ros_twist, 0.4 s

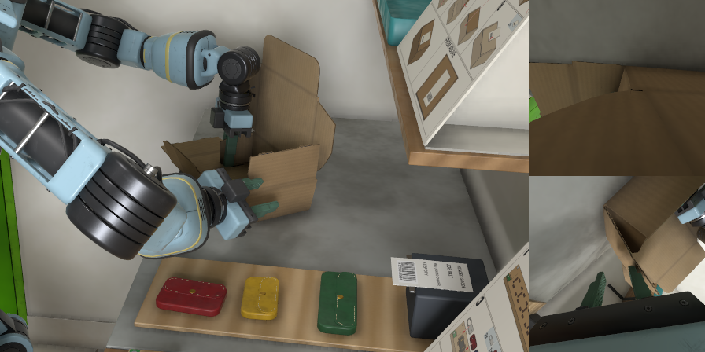R 516 -188 86, 88 44 -19, -29 80 52, 41. L 553 118 16, -9 0 -100, -1 -100 0, 3. Base. Camera 78 -1292 694, 33 84 -43, 94 -35 4

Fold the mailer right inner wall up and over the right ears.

right_twist: {linear: {x: -0.001, y: 0.106, z: 0.007}, angular: {x: 0.29, y: -0.11, z: -0.57}}
right_gripper: {position: 0.058}
left_twist: {linear: {x: 0.000, y: 0.000, z: 0.000}, angular: {x: 0.00, y: 0.00, z: 0.00}}
left_gripper: {position: 0.000}
cmd_vel: {linear: {x: 0.000, y: 0.000}, angular: {z: 0.000}}
